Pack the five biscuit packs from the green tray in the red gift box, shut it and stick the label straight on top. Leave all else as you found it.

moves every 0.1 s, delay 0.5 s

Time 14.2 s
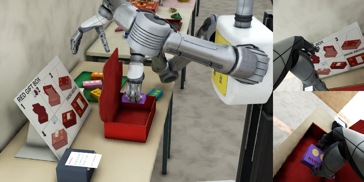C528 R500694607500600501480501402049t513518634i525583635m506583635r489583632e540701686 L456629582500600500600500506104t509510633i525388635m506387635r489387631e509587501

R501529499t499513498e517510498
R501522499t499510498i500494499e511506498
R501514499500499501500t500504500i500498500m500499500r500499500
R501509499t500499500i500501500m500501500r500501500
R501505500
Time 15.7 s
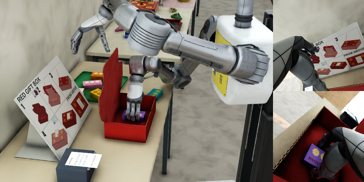C528 R500718608500600500480500402060t512513634i525589635m506589635r489589632e556709687 L456629582500600500600500506104t509510633i525388635m506387635r489387631e509587501

R501489499
R501476499
R501463500
R502457503500501499500t500499500i500501500m500501500r500501500e472485499
R504462511499503497500t499496500i500505500m500505500r500505500
R506472520498505494500t499492500i500508500m500508500r500508500e490481521
R509480534498508492500t498490500i500510500m500510500r500510500e503476539
R511485545498510491500t498489500i500511500m500511500r500510500
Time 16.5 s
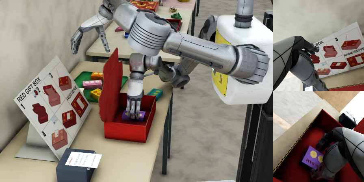C528 R500713607500600500480500402061t512512634i525590635m506590635r489590632e553708687 L456629582500600500600500506104t509510633i525388635m506387635r489387631e509587501

R512490552499511491500t498489500i500510500m500511500r500510500
R510493553499512491500t498490499i500510499m500511499r500510500
R507496553500513492500t499493499i499506500m500508500r500508499e531487530
R503499554502513493500i499504500e530487526
R498502554503514494500r500502500e527487522
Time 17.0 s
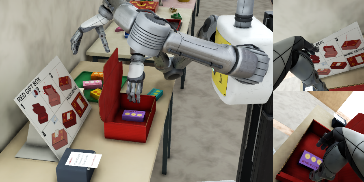C528 R502696614505600498475499403073t511506634i525596635m507596636r489597632e547699696 L456629582500600500600500506104t509510633i525388635m506387635r489387631e509587501

R493503554503515495500e524487519
R486506552504516496500e517489514
R479508549505517497500e508490510
R471511545505517498500
R466512541505518499500
